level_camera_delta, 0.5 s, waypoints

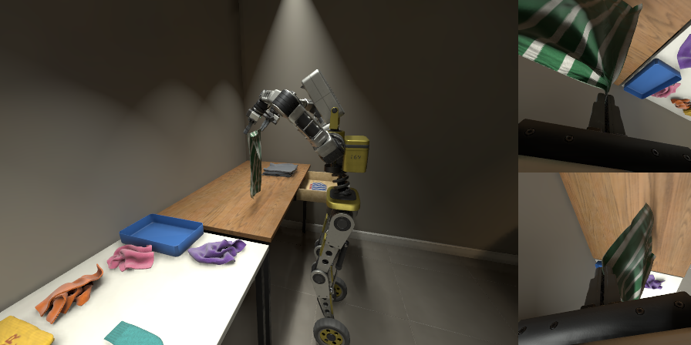R 15 142 1435, -61 79 -11, 78 56 -30, 2. L -75 129 1194, -54 82 19, -13 14 -98, 2. Base. Camera 1430, -1 29 96, 100 3 0

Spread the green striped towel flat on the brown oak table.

R495497506506502500503 L498510504506492497498 B500500500
